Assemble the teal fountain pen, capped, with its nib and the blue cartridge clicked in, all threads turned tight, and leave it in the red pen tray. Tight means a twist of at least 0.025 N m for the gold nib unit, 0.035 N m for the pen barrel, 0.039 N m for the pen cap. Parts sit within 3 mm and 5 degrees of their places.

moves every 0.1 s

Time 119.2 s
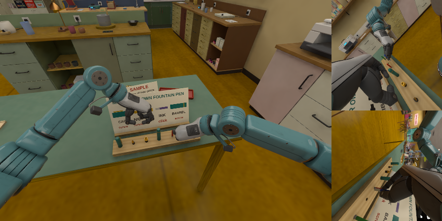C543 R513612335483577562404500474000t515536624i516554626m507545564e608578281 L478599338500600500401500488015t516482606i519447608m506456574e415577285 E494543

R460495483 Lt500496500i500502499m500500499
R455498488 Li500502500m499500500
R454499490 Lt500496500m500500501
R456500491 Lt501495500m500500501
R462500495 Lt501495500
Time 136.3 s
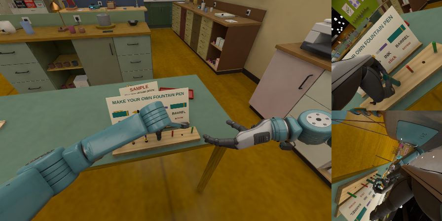C543 R546591322445544571421500439096t515488623i521604625m504606626e634550251 L493613339500600500520500402004t518468606i518441608m506456572e432584286 E494543

L500481500500496500500m500500497
L500480500500490500500m500500497e510487509
L501479500500485500500m500500497e511480513
L501478500500482501500m500500497e513475515
L500478500500481501500e512470516
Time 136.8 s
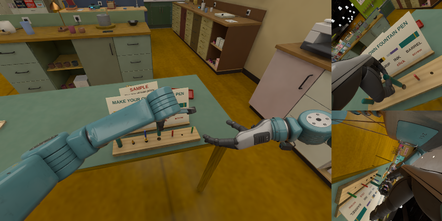C543 R546591322446544571421500439096t515488623i521604625m504606626e634550251 L493602339500600500542500409004t518467606i518441608m507456567e437575291 E494543

L501477500500481500500m500500497e507455519
L499478500499481500500e504446518
L496480500499480500500m500500497e505445514
L494483499500480500500e506452509
L491487498500481500500e504462505
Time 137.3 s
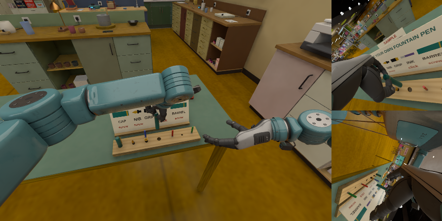C543 R546591322445544571421500439096t515488623i521604625m504606626e634549251 L491591339499600500572501430004t518467606i518441608m507456564e440550299 E494543

L488492497500481500500m500499499e502471502
L484497496499481500500e498478500
L481500495499481500500e496482500
L480502495500482500500e494486500
L483503496500485500500e495491500
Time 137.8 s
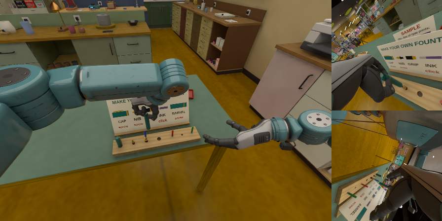C543 R546591322445544571421500439096t515488623i521604625m504606626e634549251 L482590336500600500591500458004t518467606i518441608m507455563e439538299 E494543

L488502497500490501500e496493499
L494501498500494501500
L498500499
hold
hold
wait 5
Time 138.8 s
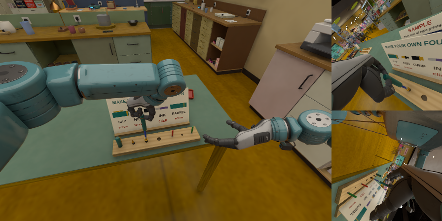C543 R546591322445544571421500439096t515488623i521604625m504606626e634550251 L479591336499600500594501465004t518467606i518441608m507455563e438537299 E494543

Lt499498499i501506497
L500501499
L501503498500500501500e503497500
L501505499501500502500e505495500
L500506500e503496500
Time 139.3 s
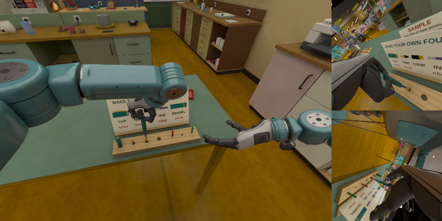C543 R546591322445544571421500439096t515488623i521604625m504606626e634549251 L480593335497600501594503465004t518467606i518441608m507455563e439536299 E494543

L499509500e502497500
L499513500e503496500
L500515500e505496500
L500517500e506497500
L500517500e505499500
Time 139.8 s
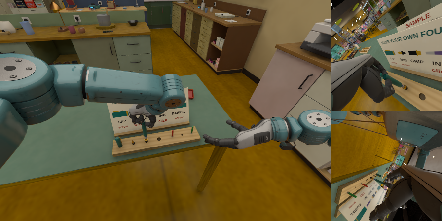C543 R546591322446544571421500439096t515488623i521604625m504606626e634549251 L479600335497600501594503465004t518467606i518441608m507455563e441534299 E494543

L500516500e503503500
L499511500
hold
L500501500
hold
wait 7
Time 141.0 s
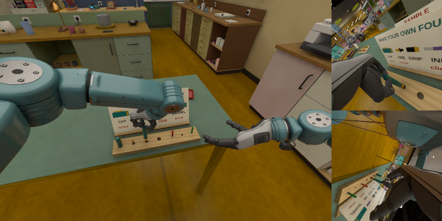C543 R546591322445544571421500439096t515488623i521604625m504606626e634550251 L480604335497600501594503465004t518467606i518441608m507455563e442535299 E494543

L499502500500500499500
L499504500
L499506500500501499500
L500506500
hold
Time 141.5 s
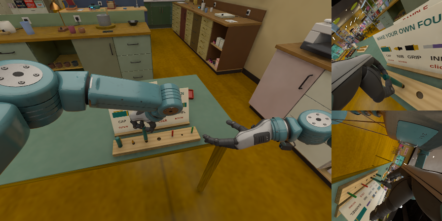C543 R546591322445544571421500439096t515488623i521604625m504606626e634550251 L479606335498600501593502465004t517467606i518441608m507455563e441536299 E494543

L500501501
hold
hold
hold
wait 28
L500501500500505500500
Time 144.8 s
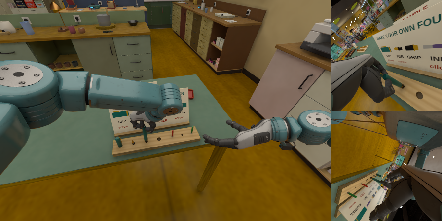C543 R546591322445544571421500439096t515488623i521604625m504606626e634550251 L479606336498600501593502464004t517467606i518441608m507455563e441537299 E494543

L500501500500515500500
L499501501500528500500
L499501501500541500500
L499501501499548500500
L499501501499551501500
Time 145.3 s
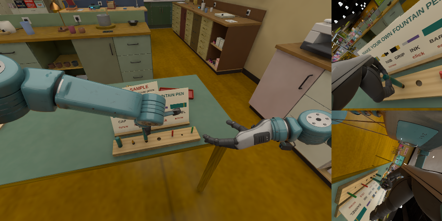C543 R546591322445544571421500439096t515488623i521604625m504606626e634550251 L479607336499600501551502414004t517467606i518441608m507455563e429532298 E494543

L500502501499551500500
L500502501499551500500
L500501501499551500500
L500501501499551500500
L500502501499551500500
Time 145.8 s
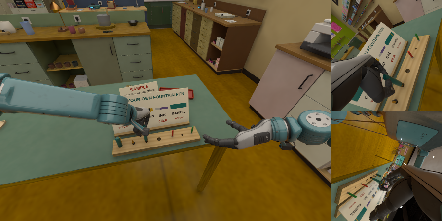C543 R546591322445544571421500439096t515488623i521604625m504606626e634550251 L479607336498600501460500408004t517467607i518441608m507455563e408530291 E494543

L501502501498550500500
L503501500494540495500
L506500501488530491500
L504500500490535494500
L500502499498552499500
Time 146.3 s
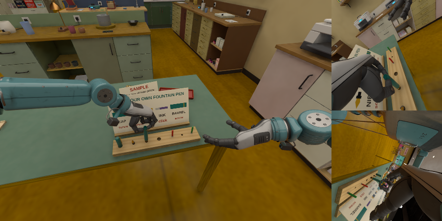C543 R546591322446544571421500439096t515488623i521604625m504606626e634550251 L481607336502599489409497458004t518467607i518441608m507455563e404535289 E494543

L497503501509568501500
L499504502512571499500
L501503501506563499500
L501502499501555501500
L501502499499547501500
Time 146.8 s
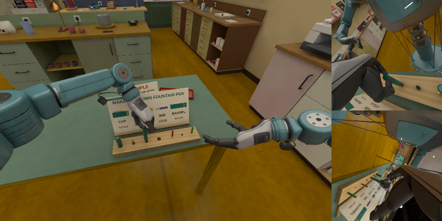C543 R546591322446544571421500439096t515488623i521604625m504606626e634550251 L481607337500600501423499564004t517467606i518441608m507455563e423549297 E494543

L500502499499536501500
L499502499500523502500
L499502499500511502500
hold
hold
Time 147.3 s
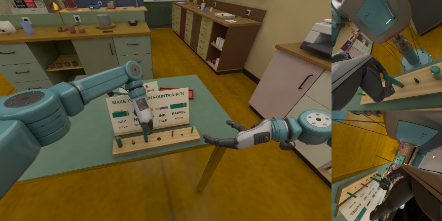C543 R546591322446544571421500439096t515488623i521604625m504606626e634550251 L481607336500600500445500583004t517467606i518441608m507455563e437550299 E494543

L499502501
hold
L500500500500500500500t500499500i500503499
L500501500501500501500t500500499i500501500
Lt500501500i500499500
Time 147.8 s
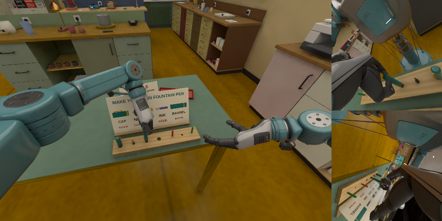C543 R546591322445544571421500439096t515488623i521604625m504606626e634550251 L481607336500600501445499584005t518468606i518441608m507455563e437550299 E494543

L499500501499499500500t500502500i500498500
L499500501499494499500t500503501i500497500
L500500500499484500500t500504501i500497500
L499500501500471501500t500503500i500497500
L499500501500458500500t500501500i499497500m500501505e448499490
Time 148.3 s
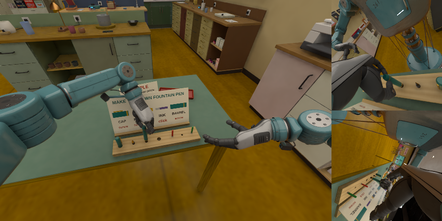C543 R546591322445544571421500439096t515488623i521604625m504606626e634550251 L481607336499600500422500562011t517472607i518437608m507455563e429551298 E494543

L499500501500450500500t500499499m500502507
L499499501500448500500m500502508
L499499501500450499500m500500506e456488482
L499499500500454499500m500499505
L499499500500457500500e480470490
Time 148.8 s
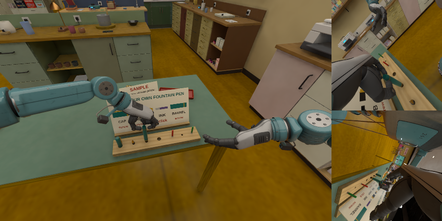C543 R546591322445544571421500439096t515488623i521604625m504606626e634550251 L480607337499600500402499478010t518471606i517435608m507457573e404546290 E494543

L499500500500461500500
L499500499500465499500
L500500499500467499500e497491498
L500500500500466500500
L499500501500462500500
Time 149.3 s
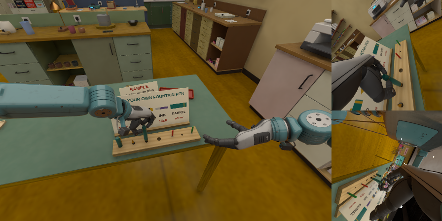C543 R546591322445544571421500439096t515488623i521604625m504606626e634550251 L480607336499600499436499423010t518471606i517435608m507457574e402536288 E494543

L500499501501459500500
L500499500501455500500
L500499500500450499500e527507514
L500500500500447500500
L500500500500447501500e543507517
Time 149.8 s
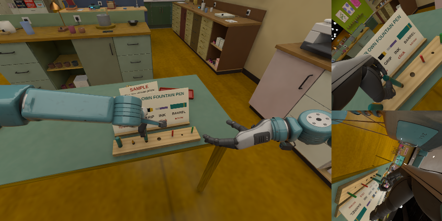C543 R546591322446544571421500439096t515488623i521604625m504606626e634549251 L480607336500600499518499402010t518471606i517435608m507457574e412540294 E494543

L500501499500447501500
L500500498500447500500e544510511
L500501498500447500500e544508508
L500501498499448501500e544498506
L501501498499448501500e545493504
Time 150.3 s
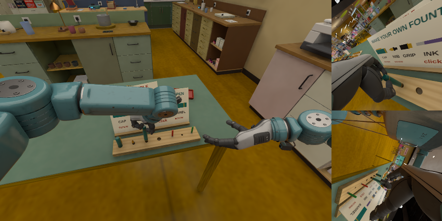C543 R546591322446544571421500439096t515488623i521604625m504606626e634550251 L479607335500600499591499459010t518471606i517435608m507457574e435543299 E494543

L502499500500450501500
L501499500501460500500
L500500499500472500500
L500500499500485500500
hold
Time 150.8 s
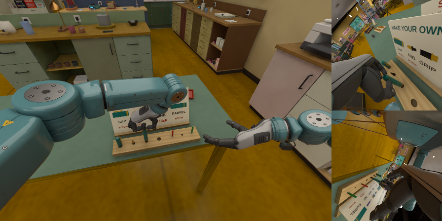C543 R546591322446544571421500439096t515488623i521604625m504606626e634549251 L480607335500600500599500513010t518471606i517435608m507457574e447546299 E494543

hold
hold
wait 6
Lt500495500i501506499
hold
L500499500
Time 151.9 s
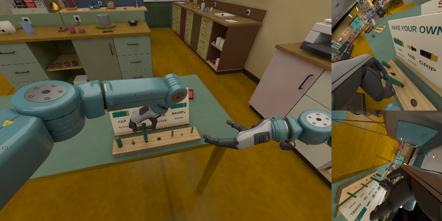C543 R546591322445544571421500439096t515488623i521604625m504606626e634549251 L480607335500600500599500512005t518468606i518439608m507457574e447546299 E494543

Lt500500501i499500500
L500500500t500501499i500502499m500500499
L500501500t501499498i501504498m500500497
L500502500500505500500
L500502500500515500500t501496499i501504499m500500497
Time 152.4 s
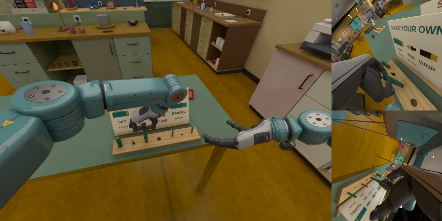C543 R546591322445544571421500439096t515488623i521604625m504606626e634549251 L480607335500600500600500510004t518468606i518441607m507456572e447546299 E494543

L499502500500528500500t500496499m500500497
L498502501500540500500m500500497
L499501501500549500500m500500497
L499501501500552500500m500500497
L499502501500553500500
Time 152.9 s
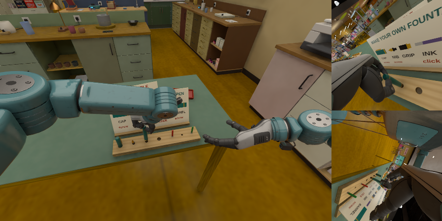C543 R546591322445544571421500439096t515488623i521604625m504606626e634550251 L480607336500600500580500440004t518467606i519440608m507456567e433541299 E494543

L499502501499553500500m500500497
L500502501499552500500
L500501501499552499500
L500502501499553499500m500499498
L500502501500553499500
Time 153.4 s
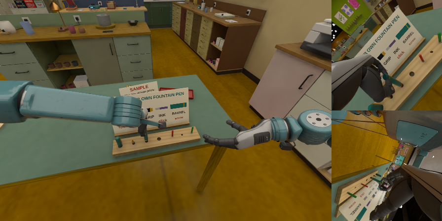C543 R546591322445544571421500439096t515488623i521604625m504606626e634550251 L480607336500600499496499400004t518467606i519440608m507456564e411537293 E494543

L500502500500553500500
L501502500499553500500
L501502501497548497500
L503500501493540493500
L503500500493539494500
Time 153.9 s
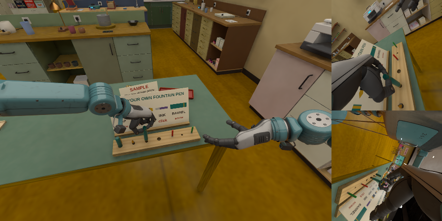C543 R546591322445544571421500439096t515488623i521604625m504606626e634550251 L480607336501600495420498440004t518467606i519440608m507455563e402536288 E494543

L501502500498550498500
L499503502507563500500
L500504502508566499500
L501503500504560498500
L501502499500555499500
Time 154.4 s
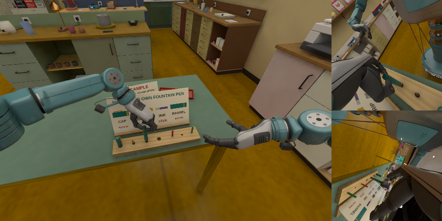C543 R546591322446544571421500439096t515488623i521604625m504606626e634549251 L481607337500600500408500538004t518467606i519440608m507455563e416551294 E494543

L501502498500548500500
L501502498500537501500
L500501499500525501500
L499501500500512501500
L499502500
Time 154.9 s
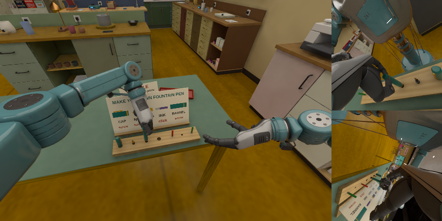C543 R546591322446544571421500439096t515488623i521604625m504606626e634549251 L481607336501600500445501583004t518467606i519440608m507455563e436551298 E494543

hold
Lt500498500i501505498
hold
L500500500500500500500i500504498
Lt500499499i500502499
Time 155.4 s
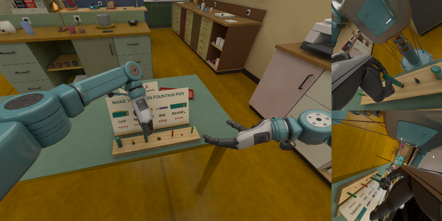C543 R546591322446544571421500439096t515488623i521604625m504606626e634549251 L481607336501600500445501584004t518467606i519440608m507455563e436551298 E494543

L499501501499499501500t500500499i500499500
L499500501t500501500i500498500
L500499500500499501500t500502500i500498500
L500499500501492501500t500503501i500498500
L500499501500481500500t500504501i500497500
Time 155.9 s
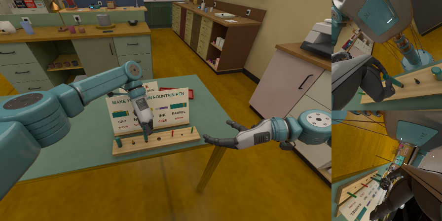C543 R546591322445544571421500439096t515488623i521604625m504606626e634549251 L481607336500600500441500581007t518469606i518438608m507455563e435551298 E494543

L499500501500466500500t500502500m500501502
L499501501500455500500i499498500m500501506e445501488
L499500501500449500500m500502507
L499499501500448499500m500501507
L499499500500451499500m500500506
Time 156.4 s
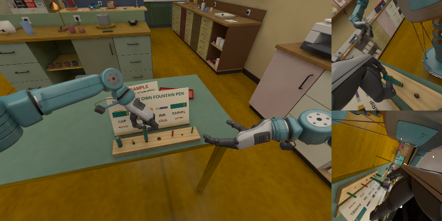C543 R546590322445544571421500439096t515488623i521604625m504606626e634549251 L481607337499600500401499515010t518471606i518435608m507457570e410551292 E494543

L499500500500455499500e470478486
L499500500500458499500
L499499500500462499500
L500500499500464499500e493489496
L499500499500464500500
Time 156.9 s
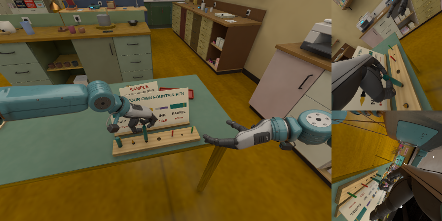C543 R546591322445544571421500439096t515488623i521604625m504606626e634550251 L480607336500600500418500443010t518471606i518435608m507457574e400541287 E494543

L499500500500462500500
L500499501500460500500
L500499501500455499500
L499500500501451500500
L500500500501448500500
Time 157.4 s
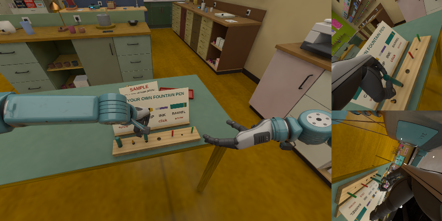C543 R546591322446544571421500439096t515488623i521604625m504606626e634549251 L479607336500600500481500402010t518471606i518435608m507457574e406544290 E494543

L500500499500447500500e540508517
L500500499500447500500
L500500499500447501500
L501501498499447501500e547504511
L501502498499448500500e547487509
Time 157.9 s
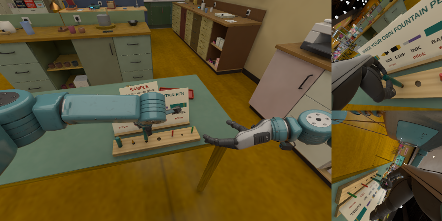C543 R546591322446544571421500439096t515488623i521604625m504606626e634549251 L480607336501600500570500429010t518471606i518435608m507457574e428549298 E494543

L501500499500448501500e546477506
L501499499500448500500
L501499499500455500500
L500501499500466500500
L500500500500480500500e513502499
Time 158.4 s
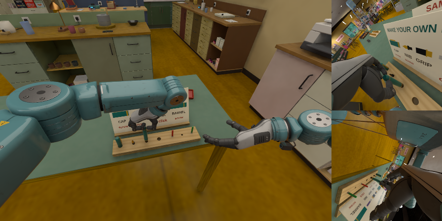C543 R546591322446544571421500439096t515488623i521604625m504606626e634549251 L480607335500600500600500505010t518471606i518435608m507457574e446547299 E494543

L501500500500492500500
hold
hold
hold
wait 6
Lt499498501i500503500
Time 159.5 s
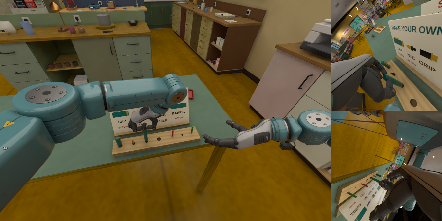C543 R546591322445544571421500439096t515488623i521604625m504606626e634550251 L480607335500600500599500512010t518471606i517435608m507457574e448546299 E494543

Lt500495501i501505500
L500499500i501505500
Li501505500
Lt500502499i500501499
Lt500500498i500502498m500500499
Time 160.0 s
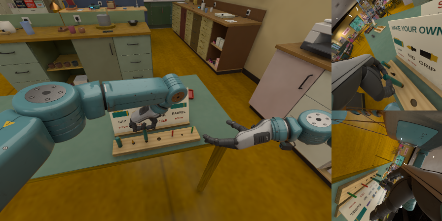C543 R546591322445544571421500439096t515488623i521604625m504606626e634550251 L480606335500600500599500512005t518468607i518440608m507457574e447546299 E494543

L500501500500502500500t500498497i500504497m500500497
L500502500500511500500i500503498
L499502500500522500500t500496499i500504499m500500497
L499501500500536500500i501504499m500500497
L499502501500546500500m500500497
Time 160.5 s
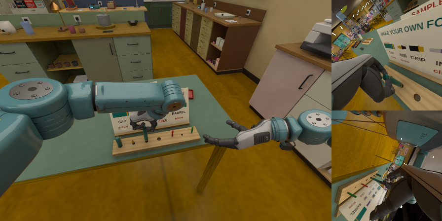C543 R546591322445544571421500439096t515488623i521604625m504606626e634550251 L480607335500600500596500472004t518467606i518440607m507457569e442545299 E494543

L499502501500551500500m500500497
L499502501500552500500m500500497
L499501501499552500500
L499501501499552500500m500500497
L500502501500552499500
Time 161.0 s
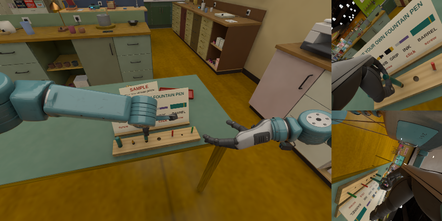C543 R546591322445544571421500439096t515488623i521604625m504606626e634550251 L479607336500600500532500405004t518467606i519440607m507457565e421539297 E494543

L500502501500552499500
L500502501499552500500m500499498
L500502501499553500500
L501502500499553499500
L501502501499551498500
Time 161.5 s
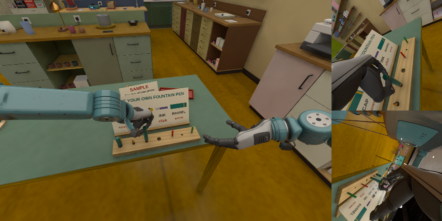C543 R546591322445544571421500439096t515488623i521604625m504606626e634550251 L480607336499600499440499420004t518467606i519440607m507456563e403537289 E494543

L502501501495543495500
L503500501492538494500
L502501501495544497500
L500503501503558500500
L499503501508566500500
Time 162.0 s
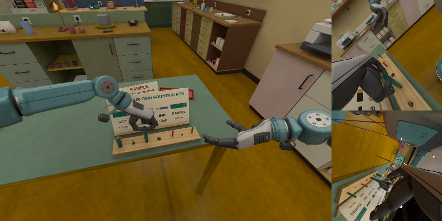C543 R546591322446544571421500439096t515488623i521604625m504606626e634550251 L481607336499600496400499497004t518467606i519440608m507456563e406546290 E494543

L500503501506562499500
L501502500502556499500
L501502499500552500500
L501502498499542501500
L500502498499530501500
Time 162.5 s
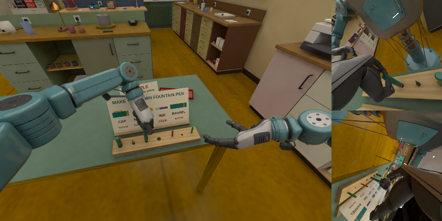C543 R546591322446544571421500439096t515488623i521604625m504606626e634549251 L481607336501600500437501578004t518467606i519440608m507456563e431551298 E494543

L499502499500517501500
hold
hold
hold
L500502501
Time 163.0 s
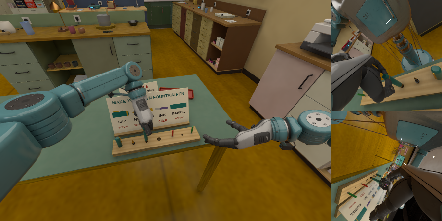C543 R546591322446544571421500439096t515488623i521604625m504606626e634550251 L481607336501600500445501584004t518467606i519440608m507456563e437551298 E494543

hold
L499500500500500500500t500499500i500502499
L499501500500500501500t500500499i500501500
Lt500501500i500499500
L500500500t500502500i500498500
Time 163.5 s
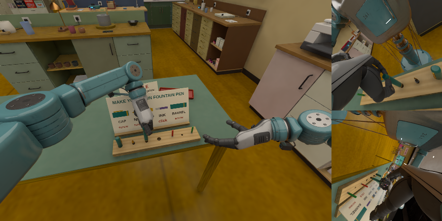C543 R546591322445544571421500439096t515488623i521604625m504606626e634550251 L481607336501600500445500584005t518467605i518439608m507456563e437551298 E494543

L500499501500494501500t500503501i500497500
L499499501500484501500t500504500i500497500
L499500501500470500500i500497500m500500501
L499500501500458500500t500501500m500501505e447502489
L499500501500450500500i499499500m500502507
